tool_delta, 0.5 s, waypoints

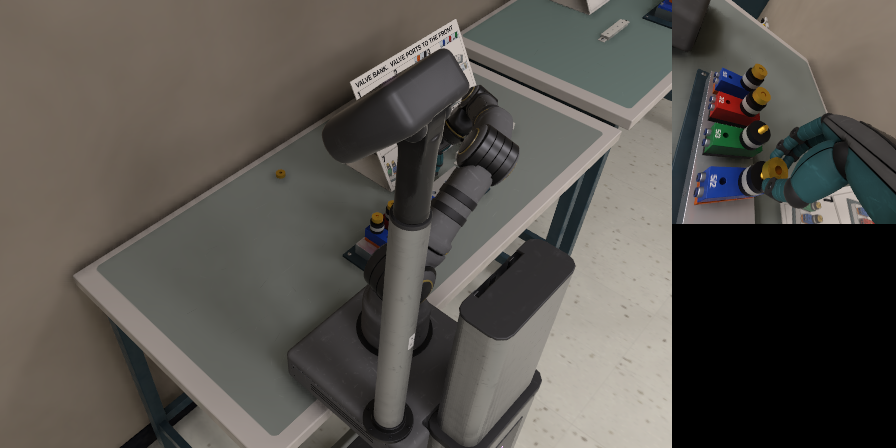R 205 1043 1177, -1 100 -1, -99 -1 -14, 17, tips 12 24 104, 20 53 105, 6 54 105. Base. Camera 1173, 0 71 70, 100 0 0

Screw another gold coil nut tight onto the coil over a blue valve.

R501500499500500500485t504518494i498489497m500492497
